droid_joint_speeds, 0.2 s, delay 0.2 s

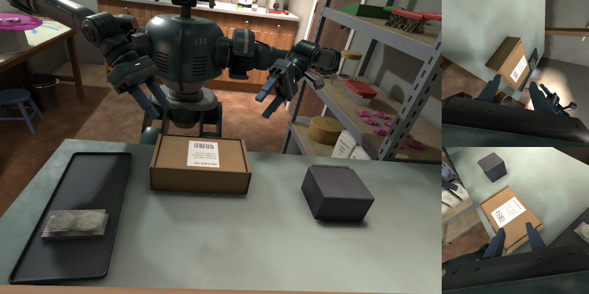R joints 126 34 -115 101 -52 39 -14, 502 -11 171, 28 64 -72, 92 -39 1, 44. L joints 73 92 -53 130 -72 49 80, 414 250 166, 59 -57 -58, 35 -46 81, 60. Torso joints 224. Base. Camera 1079 90 463, -83 8 -55, 2 99 11

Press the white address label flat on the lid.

[0.03, 0.03, -0.02, 0.02, -0.02, 0.00, 0.05, 0.46, 0.00, 0.00, 0.00, 0.00, 0.00, 0.00, 0.00, 0.46, 0.000, 0.000, 0.000, 0.00]
